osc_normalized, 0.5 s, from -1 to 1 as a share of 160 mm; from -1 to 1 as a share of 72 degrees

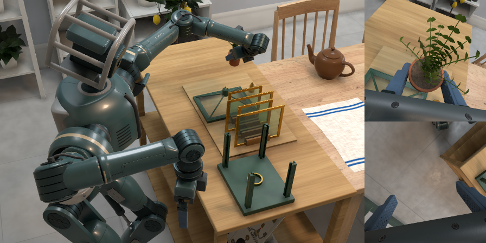R 380 -330 335, 0 0 -100, 0 100 0, 110. L 405 593 191, -46 56 -69, 77 64 0, 54. Base. Camera 522 -1129 1321, -14 74 -66, 98 19 0

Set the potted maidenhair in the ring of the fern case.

[0.000, 0.000, 0.000, 0.000, 0.000, 0.000, -1.00, 0.173, -0.594, 0.342, 0.001, 0.000, -0.252, 0.11, 0.000, 0.000, 0.000]
